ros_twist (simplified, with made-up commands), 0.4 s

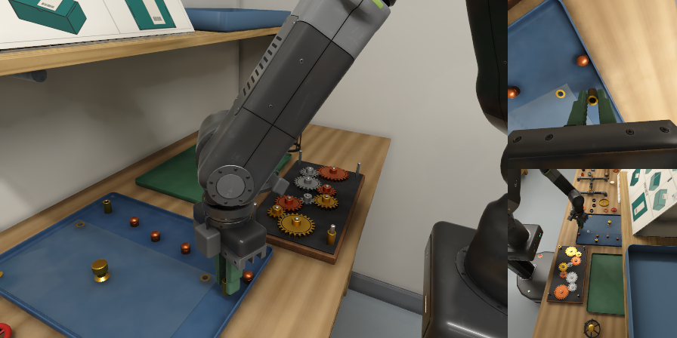R 451 160 46, 0 0 -100, -92 39 0, 15. Camera 263 483 428, 38 -81 -45, -90 -44 4

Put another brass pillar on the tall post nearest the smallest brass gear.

twist: {linear: {x: 0.037, y: -0.143, z: 0.080}, angular: {x: 0.00, y: 0.00, z: 0.00}}
gripper: {position: 0.000}
